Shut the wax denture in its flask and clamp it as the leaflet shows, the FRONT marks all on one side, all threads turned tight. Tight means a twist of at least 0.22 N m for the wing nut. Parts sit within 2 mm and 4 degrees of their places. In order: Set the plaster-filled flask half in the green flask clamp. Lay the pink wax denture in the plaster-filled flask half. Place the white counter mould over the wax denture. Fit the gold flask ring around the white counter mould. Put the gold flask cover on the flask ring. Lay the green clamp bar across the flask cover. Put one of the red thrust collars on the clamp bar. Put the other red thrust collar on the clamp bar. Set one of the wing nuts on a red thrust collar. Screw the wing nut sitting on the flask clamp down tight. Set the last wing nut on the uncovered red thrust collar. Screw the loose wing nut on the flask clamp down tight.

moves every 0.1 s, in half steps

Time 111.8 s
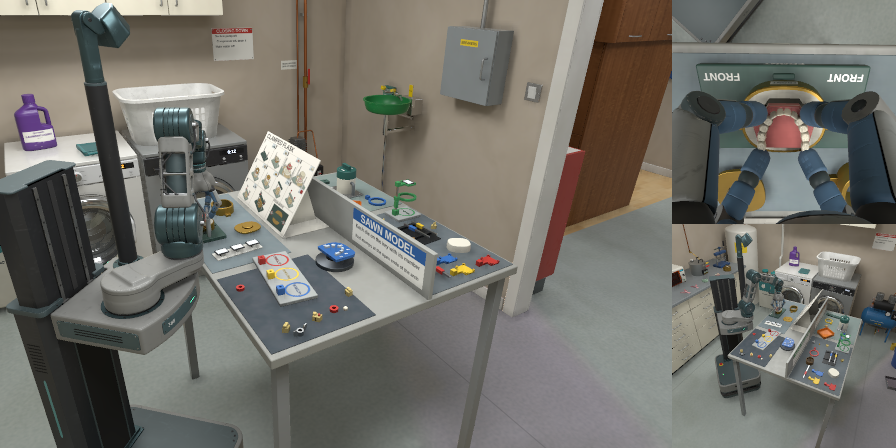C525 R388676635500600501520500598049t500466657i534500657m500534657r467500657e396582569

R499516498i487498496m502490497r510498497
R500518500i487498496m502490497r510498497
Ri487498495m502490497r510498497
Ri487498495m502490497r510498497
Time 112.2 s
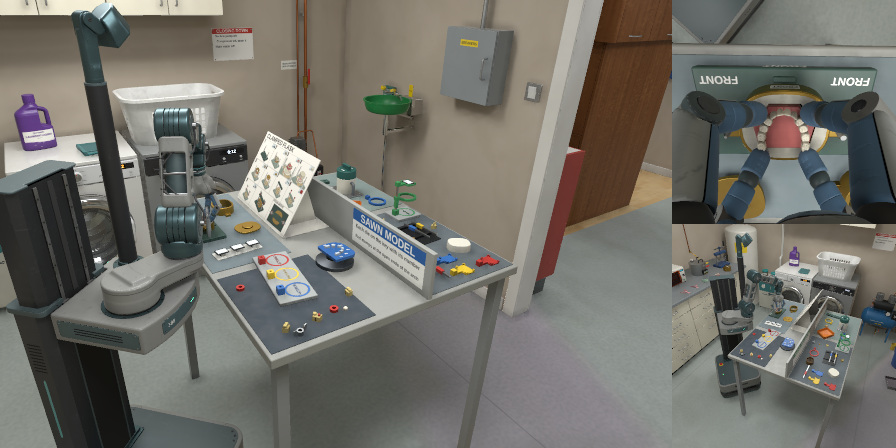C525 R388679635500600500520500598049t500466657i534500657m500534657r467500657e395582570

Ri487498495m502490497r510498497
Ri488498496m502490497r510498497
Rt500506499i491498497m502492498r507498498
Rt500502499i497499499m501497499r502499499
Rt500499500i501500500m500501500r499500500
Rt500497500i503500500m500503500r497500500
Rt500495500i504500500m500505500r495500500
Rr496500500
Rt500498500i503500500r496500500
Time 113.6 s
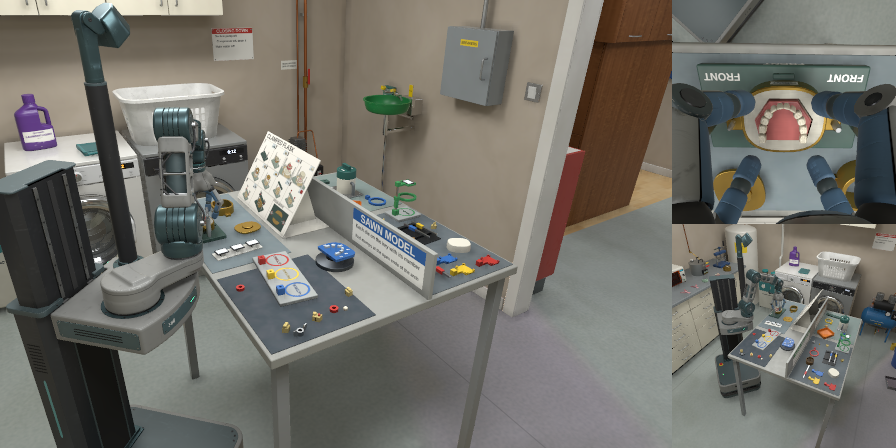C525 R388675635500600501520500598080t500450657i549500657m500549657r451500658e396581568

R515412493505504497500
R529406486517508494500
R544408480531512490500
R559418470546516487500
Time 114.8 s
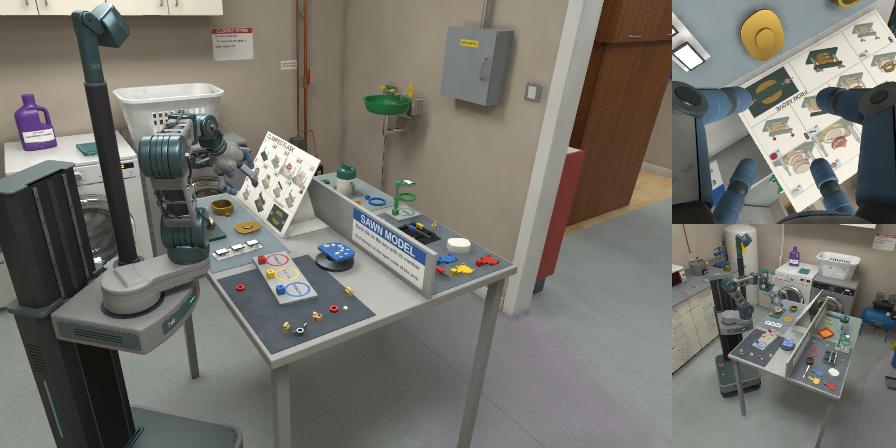C525 R428637620529578555545438564086t500447657i552500657m500552657r448500657e407585513

R598490465499528503500
R600488463501528502500
R598490465500526500500
R597490463501526502500
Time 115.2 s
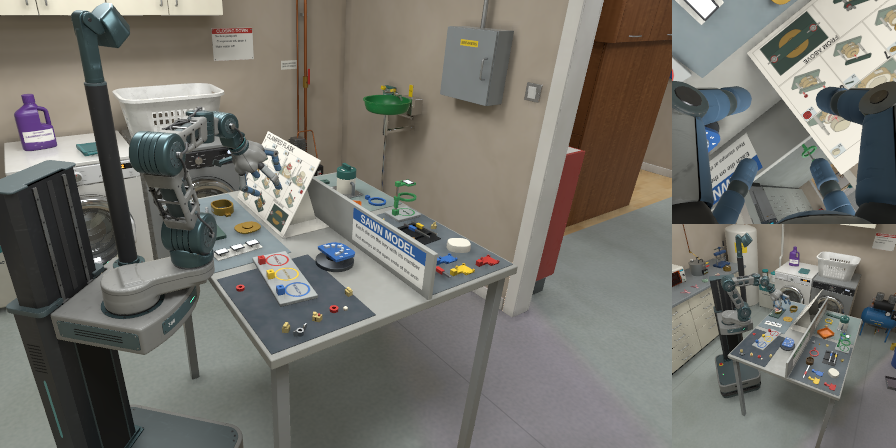C525 R452634611539579548559439553086t500447657i552500657m500552657r448500657e404582513

R599490462503528501500
R600490463503526501500
R598490465503526501500
R598490465503526501500
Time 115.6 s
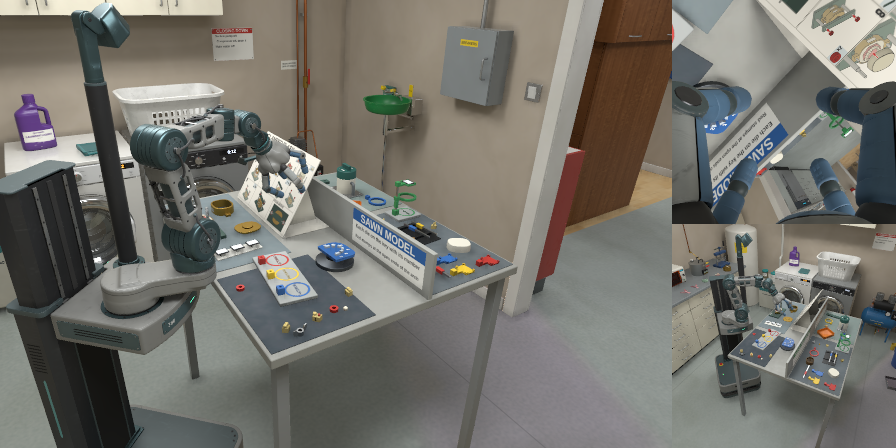C525 R473632603546579540569439540086t500447657i552500657m500552657r448500657e405580516

R597488463503526498500
R597490463507526493500
R594492465513526490500
R578494470515520490500
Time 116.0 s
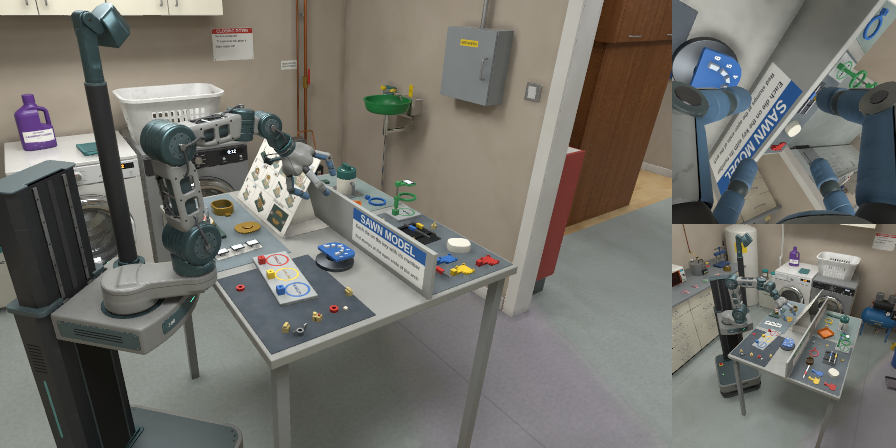C525 R494630595555576535573436523086t500447657i552500657m500552657r448500657e408579520

R556494477514512492500
R529496486510506494500
R508498497
hold
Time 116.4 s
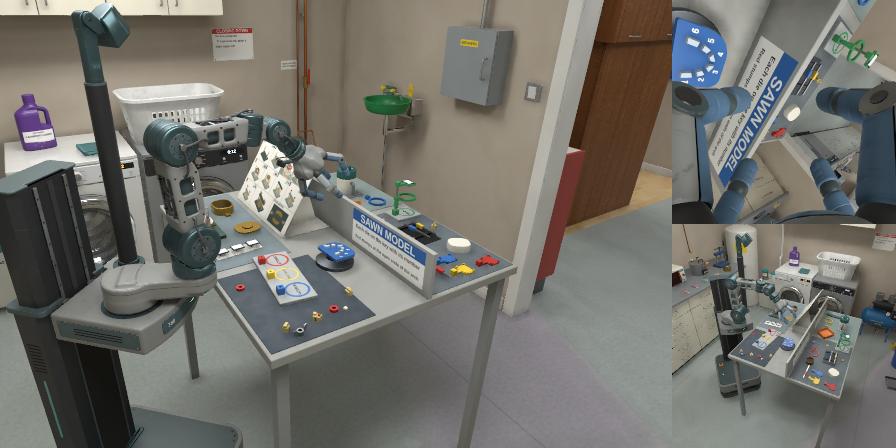C525 R502629592560571537572432514086t500447657i552500657m500552657r448500657e410578520

hold
hold
R501500497 B500500498
B498500490
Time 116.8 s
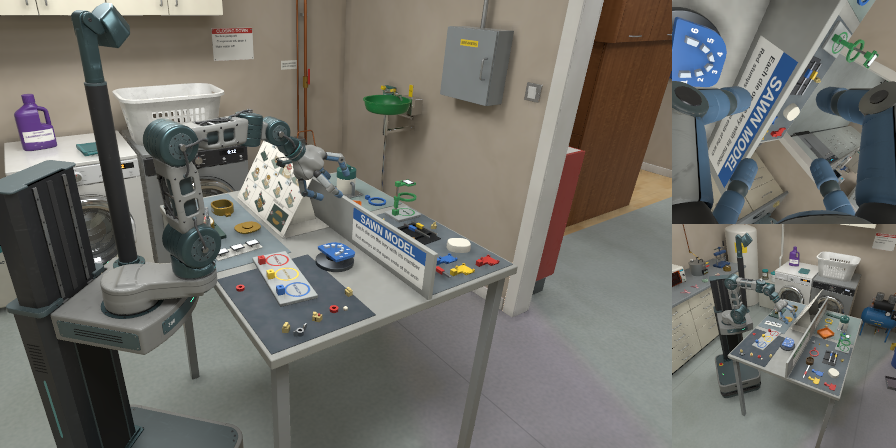C525 R502629592561571536571431514086t500447657i552500657m500552657r448500657e410578519

B496500479
B494500466
B492500456
R500500497 B490500446
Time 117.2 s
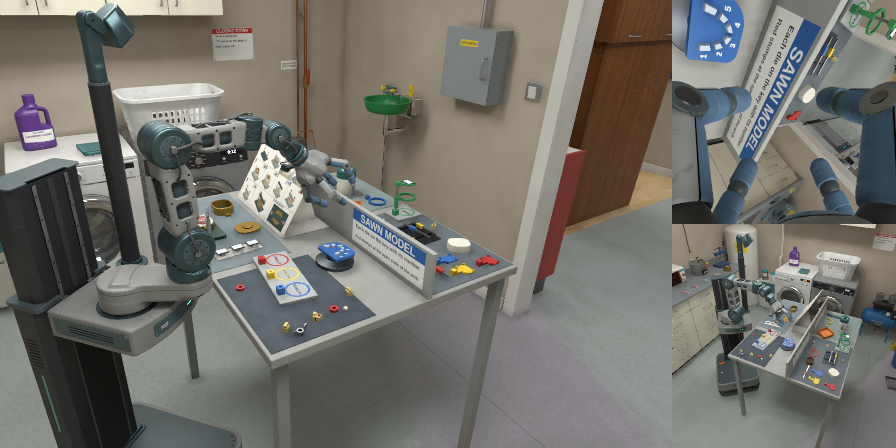C525 R506630576564571530573431506086t500447657i552500657m500552657r448500657e407578515

R500498497500502500500 B489501439
B488501432
B487501428
R499500499 B486501424
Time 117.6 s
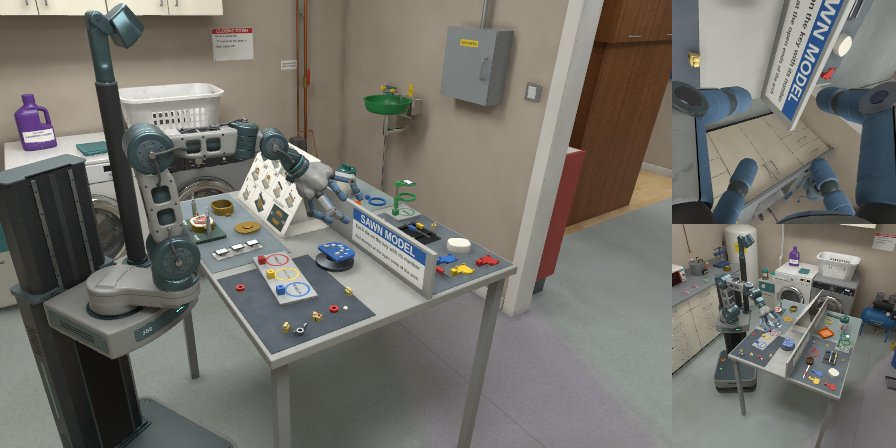C525 R510629546569571515572431490086t500447657i552500657m500552657r448500657e401578507

B486501422
B486501421
B486501422
B486501425
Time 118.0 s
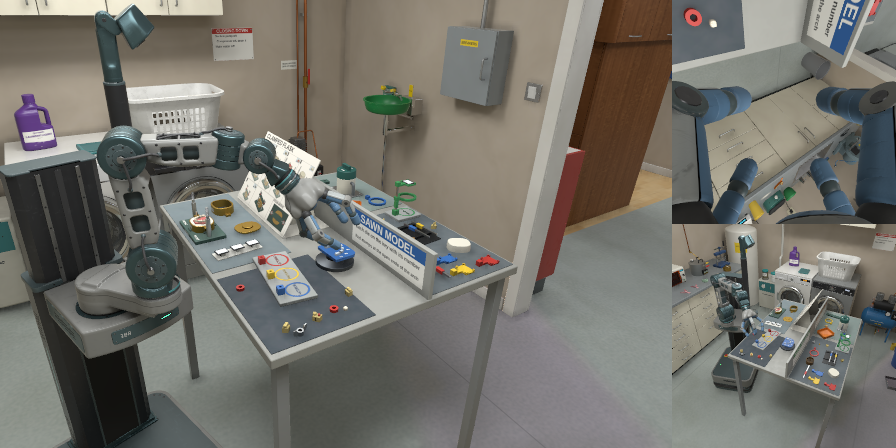C525 R507629515571571500569431475086t500447657i552500657m500552657r448500657e391578499

B487501431
B488501437
B490501445
R499500502 B492501454
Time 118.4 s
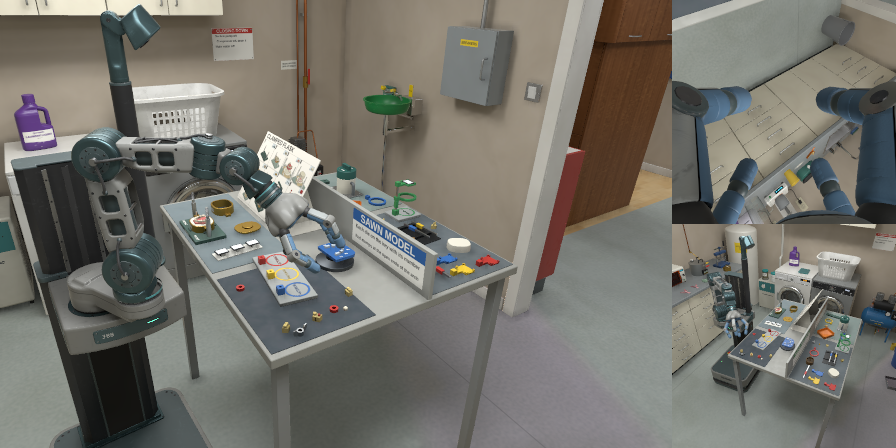C525 R497629485569571485562431461086t500447657i552500657m500552657r448500657e381578495

R501500502 B493501464
B495500475
B497500486
R502500502
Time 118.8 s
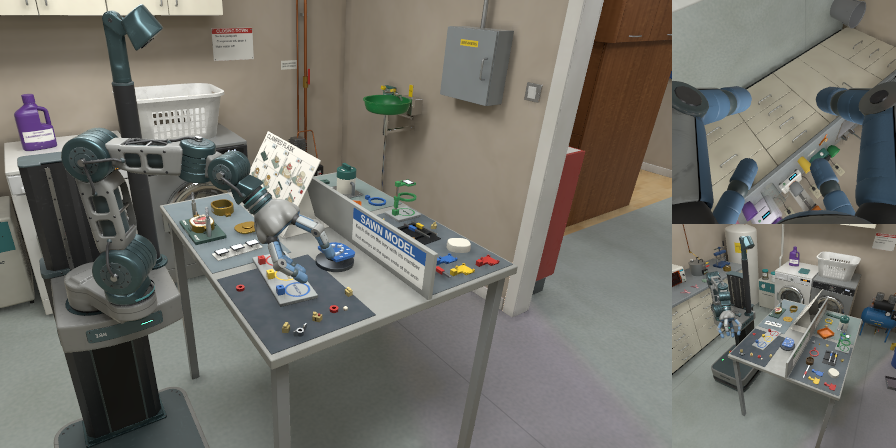C525 R493629476568571481559431457086t500447657i552500657m500552657r448500657e377578494

hold
hold
R500500500500498500500
hold
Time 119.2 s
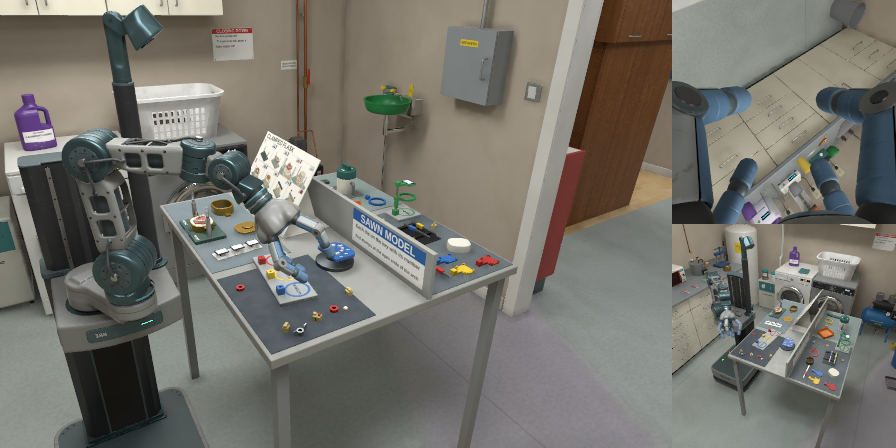C525 R494629477568571481559431458086t500447657i552500657m500552657r448500657e378578494

hold
hold
B503500500
B510500500
B520500500
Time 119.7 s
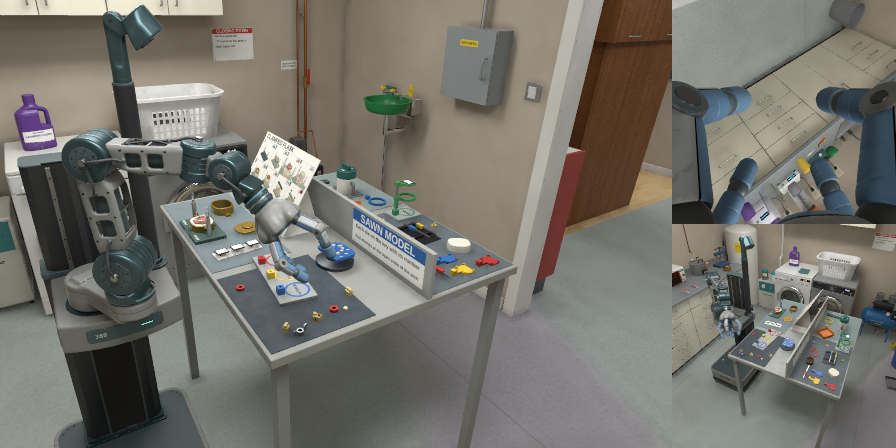C525 R494629477568571481559431458086t500447657i552500657m500552657r448500657e378578492

B529500501
B536500501
B543500501
B550500502
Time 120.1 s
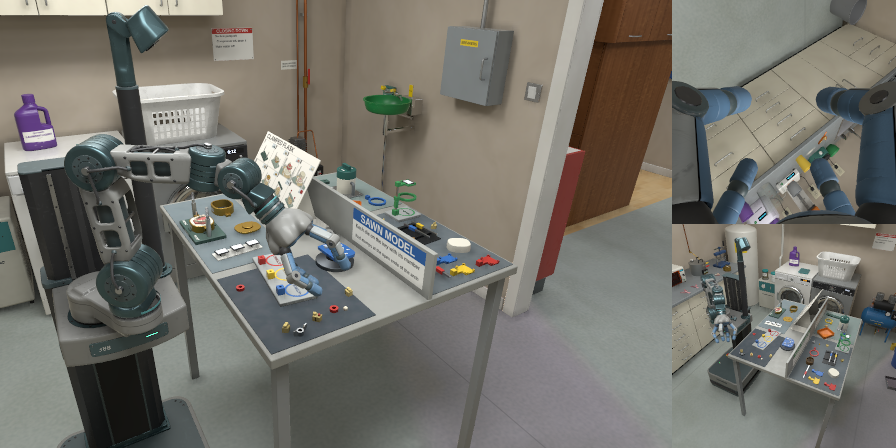C525 R503629463568571481559431458086t500447657i552500657m500552657r448500657e387578479

B556500502
B561500502
B565500502
B567500503
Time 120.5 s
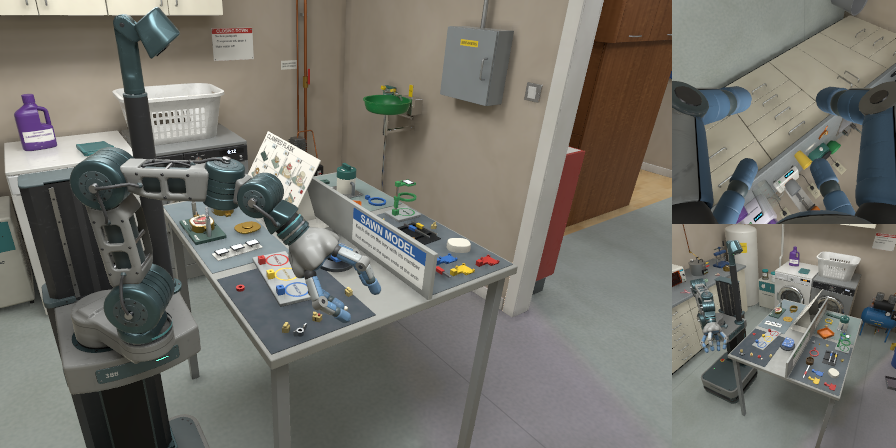C525 R517629442568571482560431459086t500447657i552500657m500552657r448500657e401578457

B569500503
B569500503
B568500503
B566500503
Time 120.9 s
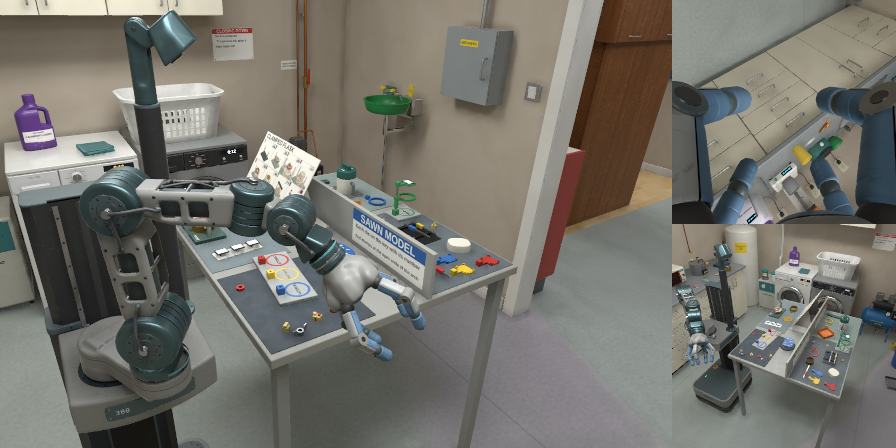C525 R533629417569571482560431459086t500447657i552500657m500552657r448500657e417578432

B564500502
B560500502
B554500502
B548500502
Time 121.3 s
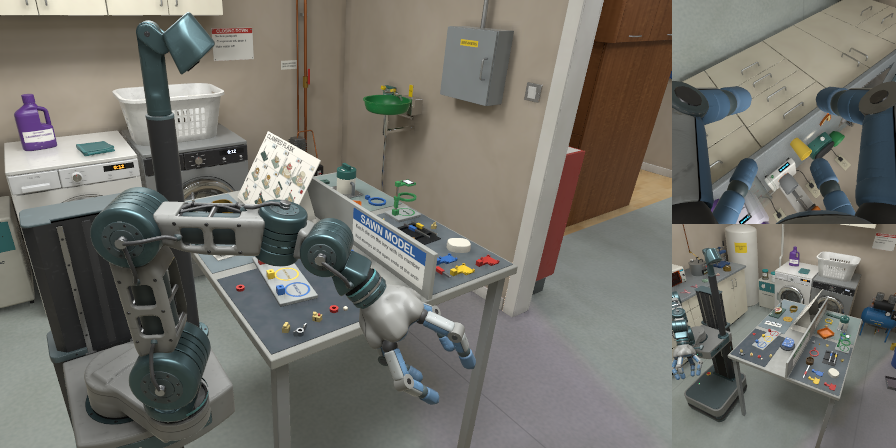C525 R547629398569571483560432459086t500447657i552500657m500552657r448500657e432578410

B541500502
B533500501
B525500501
B517500501
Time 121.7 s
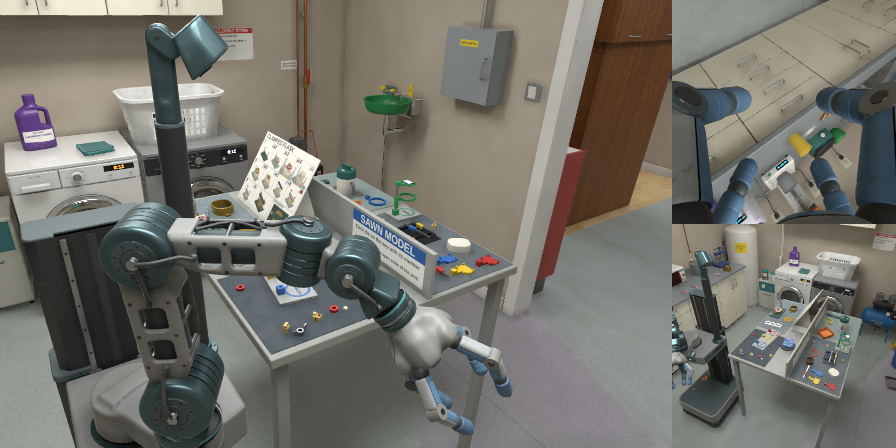C525 R557629383569571483561432460086t500447657i552500657m500552657r448500657e440578397

B508500500
B503500502
B503500507
B507500514
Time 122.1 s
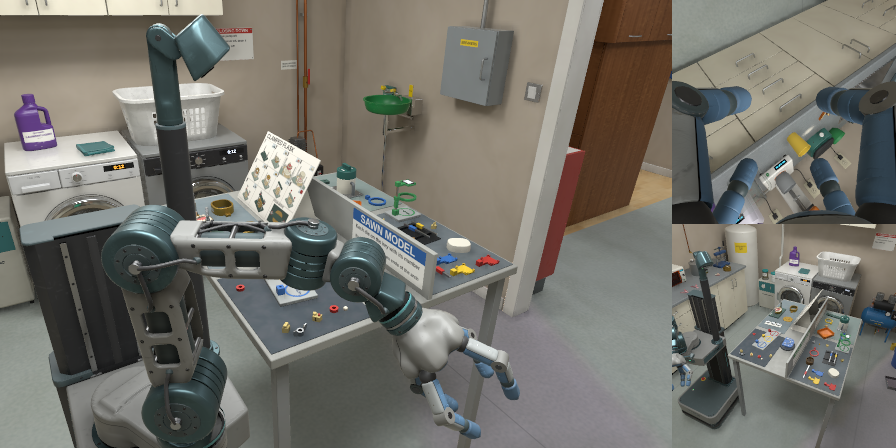C525 R558629383569571484561431460086t500447657i552500657m500552657r448500657e442578395

B512500521
R502500500 B515501528
B518501536
R499500504 B521501541
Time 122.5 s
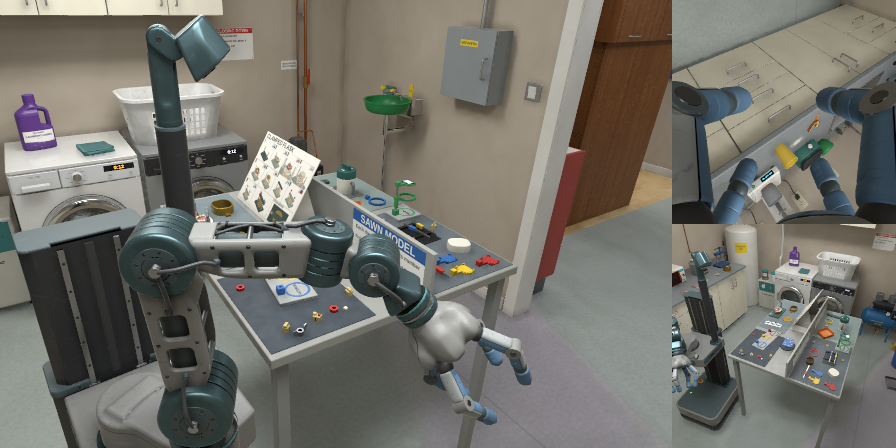C525 R566629391570571490564431465086t500447657i552500657m500552657r448500657e448578393

B525501546
B528502551
R502500501 B531502557
B533502561
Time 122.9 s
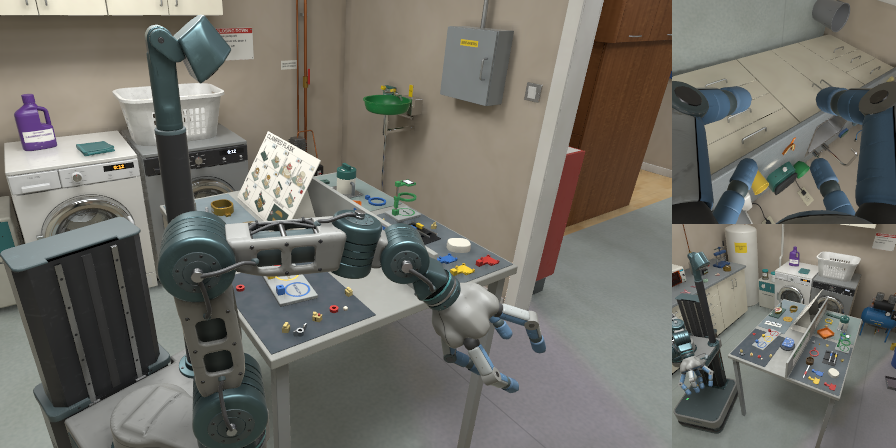C525 R577629408571571501569431476086t500447657i552500657m500552657r448500657e461578391

B535502565
R500500500 B537503570
B539503574
B541503575
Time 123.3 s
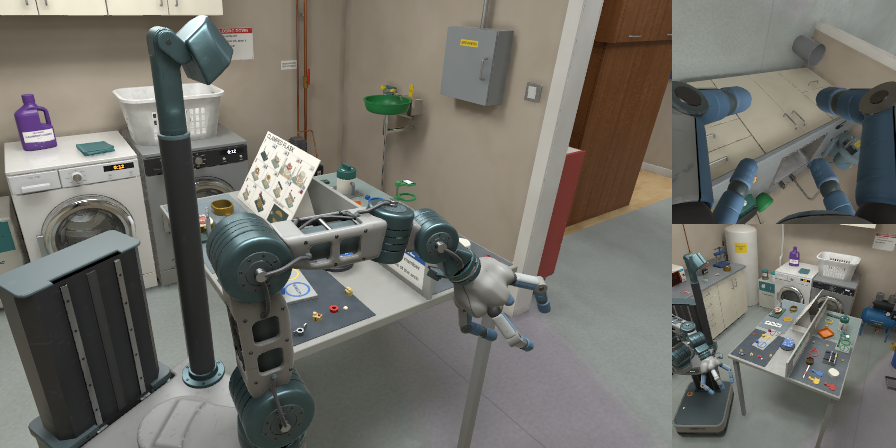C525 R588629433569571516572431491086t500447657i552500657m500552657r448500657e478578392

B542503577
B543504580
R500500503 B544504582
B545504582
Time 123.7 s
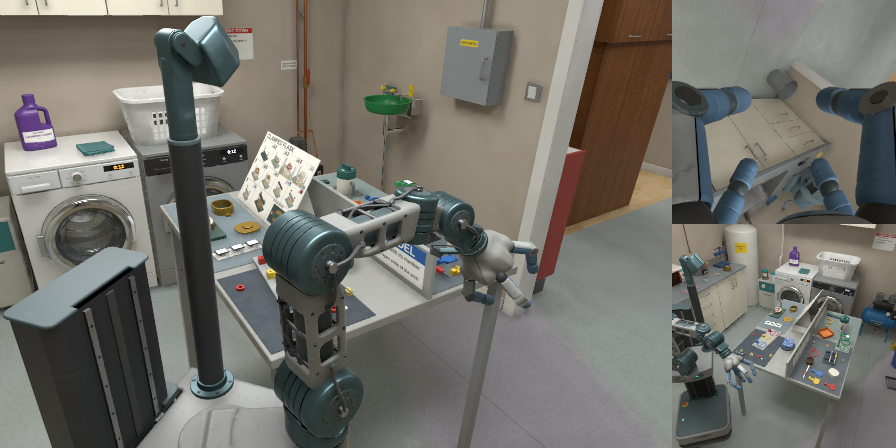C525 R594629464563571532572431509086t500447657i552500657m500552657r448500657e498578397

B544504581
B544504582
B544504581
B543504579
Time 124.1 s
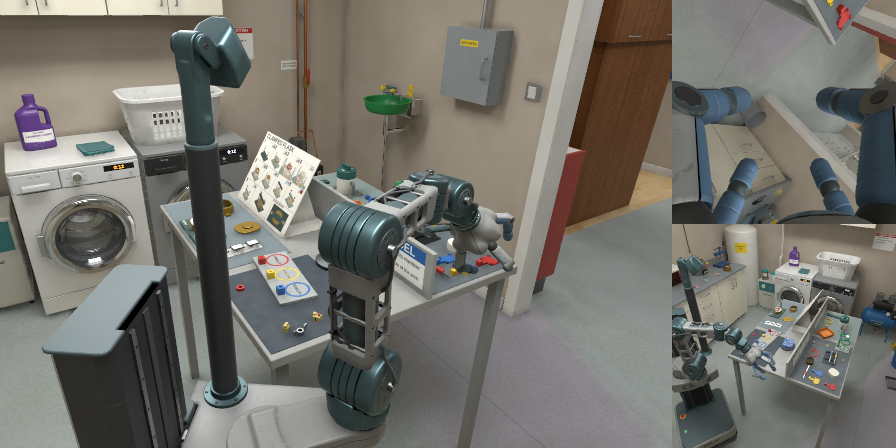C525 R592629496553571547568431527086t500447657i552500657m500552657r448500657e516578407

B541504577
B540504574
B539503571
B537503567
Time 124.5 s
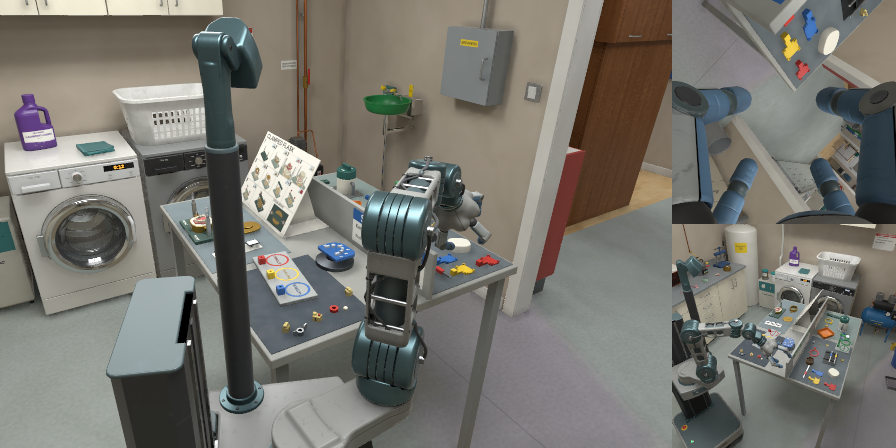C525 R584629525540571558559431542086t500447657i552500657m500552657r448500657e530578420

B535503564
B532503560
R500500498 B529502553
B527502547
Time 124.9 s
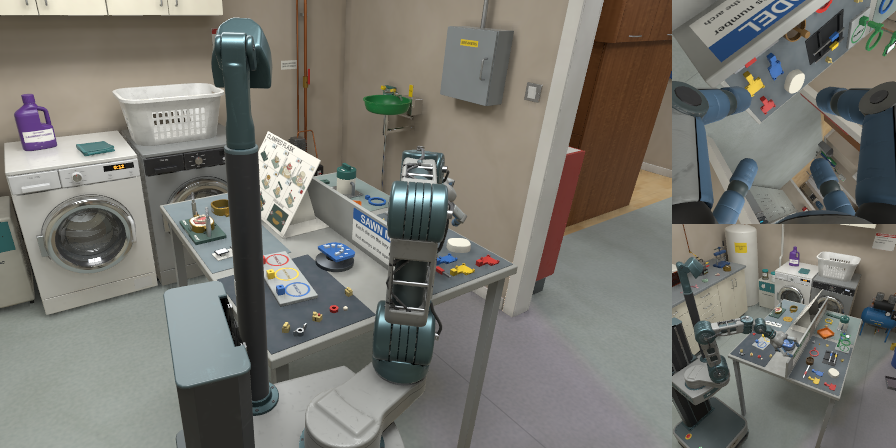C525 R571629546528571565550432553086t500447657i552500657m500552657r448500657e539578433

B524502542
R502500500 B521502536
B517501529
B514501523
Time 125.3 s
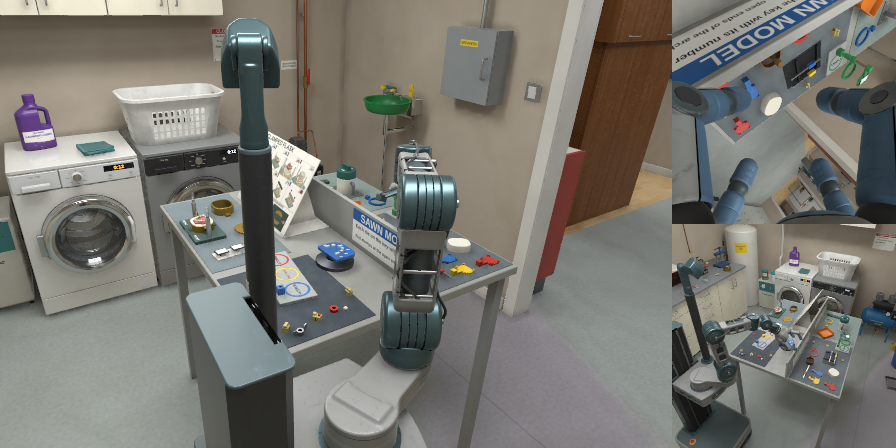C525 R562629558520571568543431559086t500447657i552500657m500552657r448500657e543578442

B510501518
R502500498 B507501513
B503501507
B504501503
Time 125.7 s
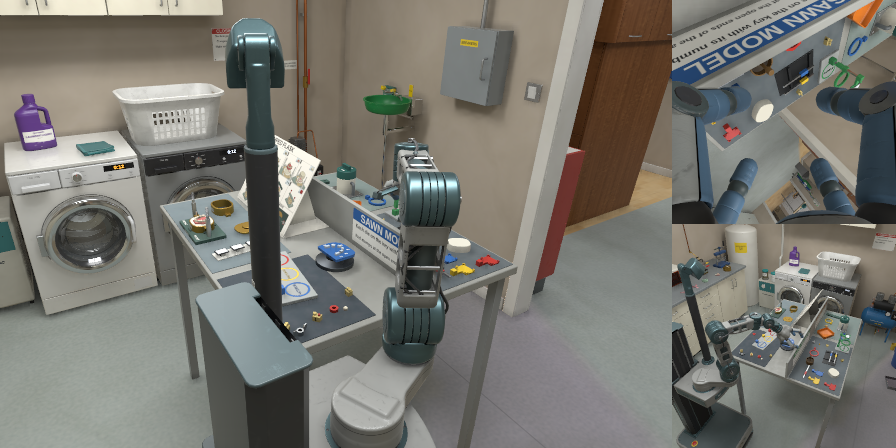C525 R559629562517571569541431560086t500447657i552500657m500552657r448500657e545578445

B512501502
R500500502 B525501501
B538501496
B548500491
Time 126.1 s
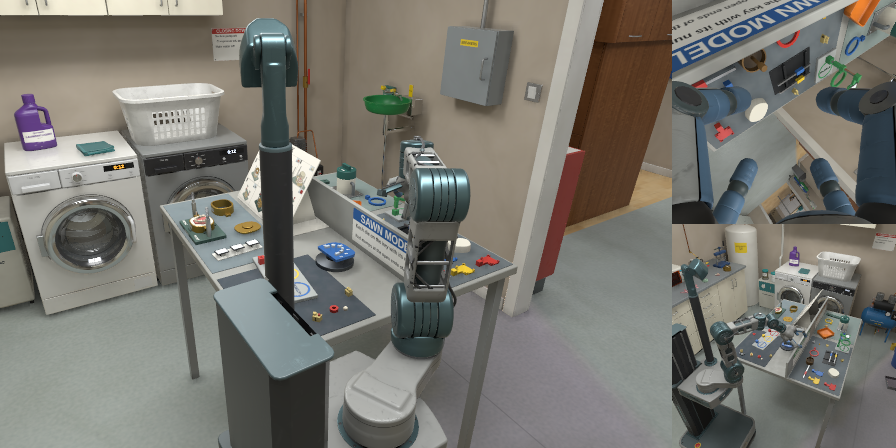C525 R564629568516571569539431561086t500447657i552500657m500552657r448500657e552578452

B555500490
B560499490
B562499491
B562498492
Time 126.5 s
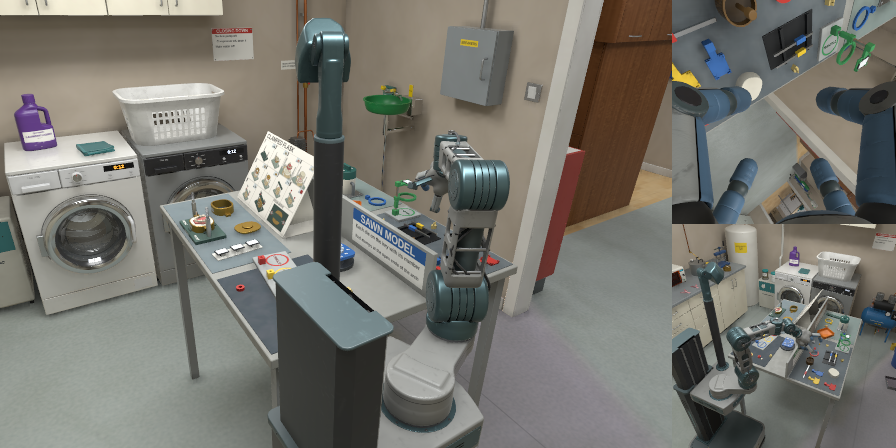C525 R587629582516571569540431561086t500447657i552500657m500552657r448500657e574578466

B560498493
B555498495
B546498497
B536498498
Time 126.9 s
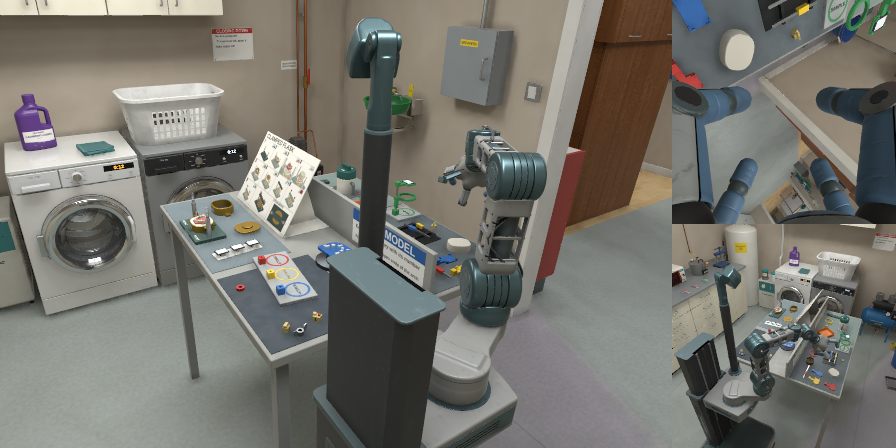C525 R609630595517571569541432561086t500447657i552500657m500552657r448500657e594578479

B524498500
B512498501
hold
hold
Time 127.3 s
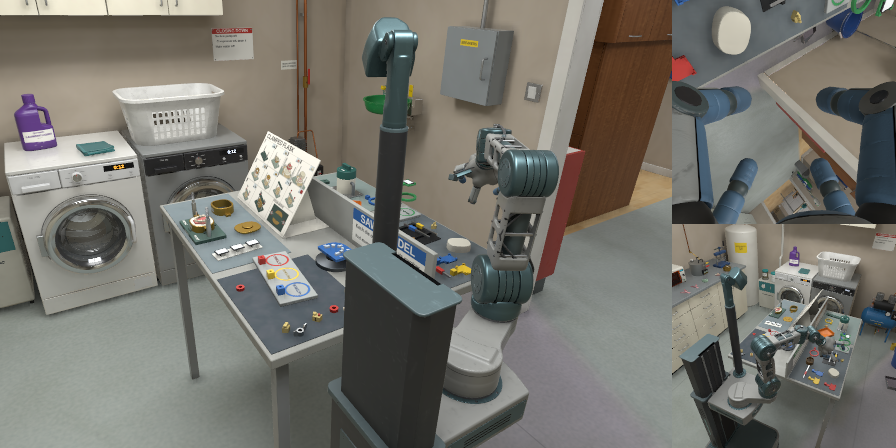C525 R615629599517571569541432560086t500447657i552500657m500552657r448500657e600578482

hold
hold
hold
R497512512486504507500 B500500500
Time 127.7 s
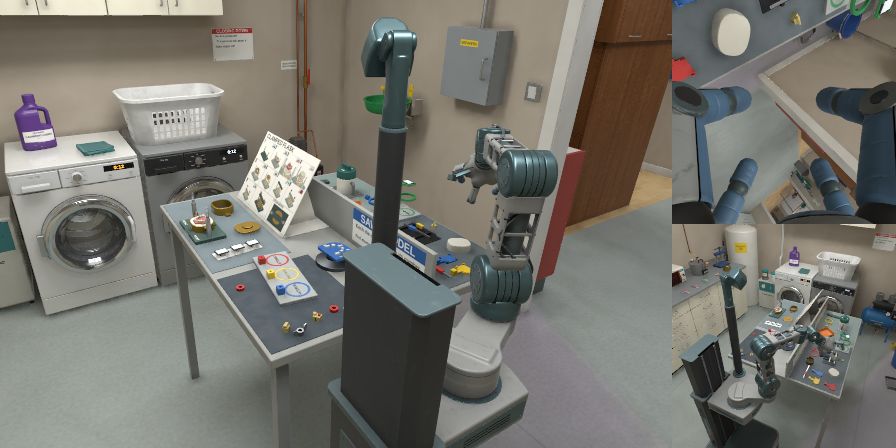C525 R614629598517571569541431560086t500447657i552500657m500552657r448500657e600578482

R495528530470510516500
R495552550460516522500
R491572557459520526500
R492586554456520523500
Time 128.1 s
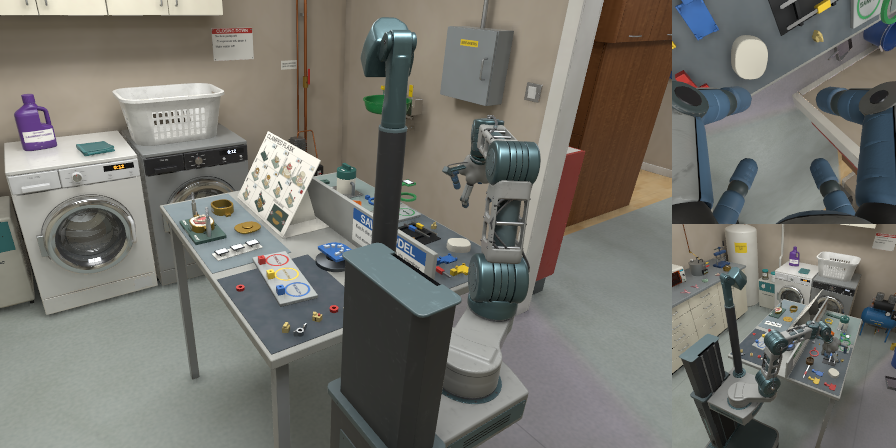C525 R613640606511588547556455570086t500447657i552500657m500552657r448500657e599580504

R494594546450518519500
R495600540447514517500
R497604530449512515500
R499606520463508510500
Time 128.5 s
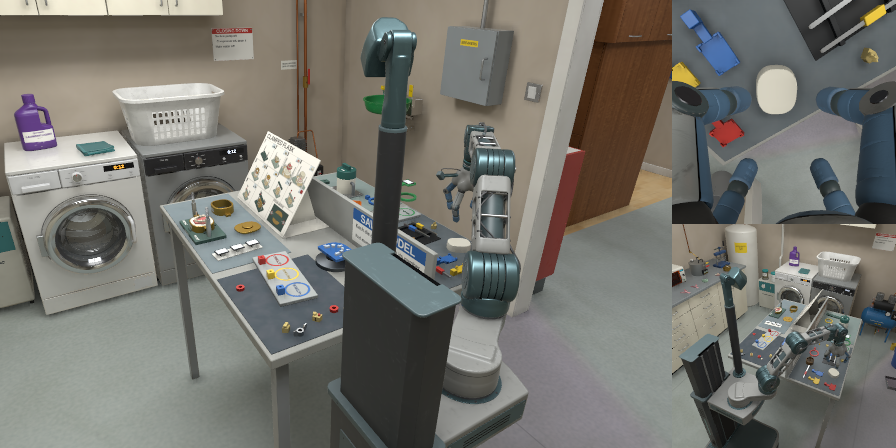C525 R611661614502599510568491573086t500447657i552500657m500552657r448500657e600596536

R499604512478504505500
R499584504491502502500
R500562502
R500532500
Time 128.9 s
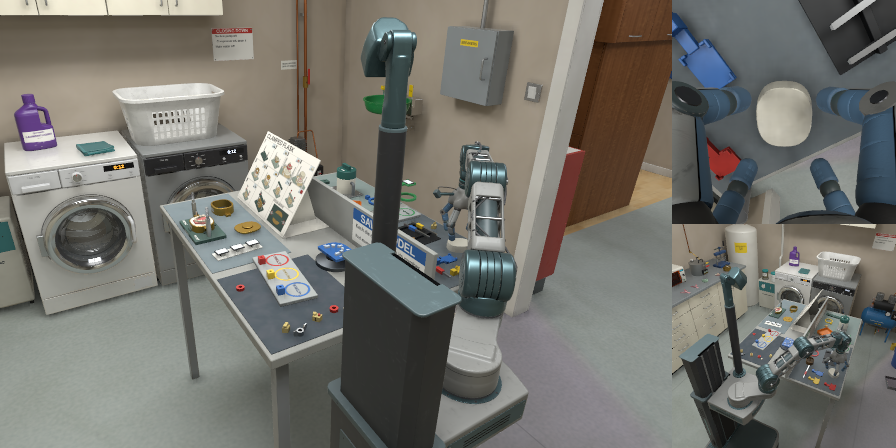C525 R611679615500600499570500572086t500447657i552500657m500552657r448500657e601606544

R500510500
hold
hold
hold
R500516500
